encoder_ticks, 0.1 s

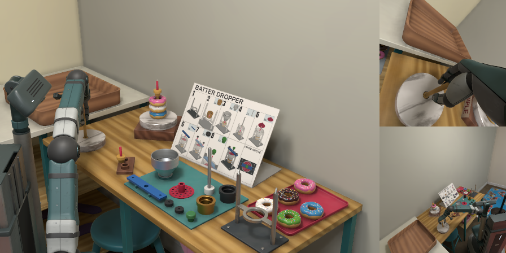R joints -89 23 54 66 -2, 59 623 107, 2 0 -100, -1 100 0, 26, tips 15 26 124, 21 67 125, 4 68 125. Torso joints 218. Base. Camera 384 -1345 971, 4 91 -42, 100 -5 -1
1038,2304,2666,2794,2026,26,15,26,124,21,67,125,4,68,125,218,0,0,2048

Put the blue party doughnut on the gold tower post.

1037,2302,2674,2788,2027,27,16,26,124,21,67,125,4,68,125,243,0,0,2048
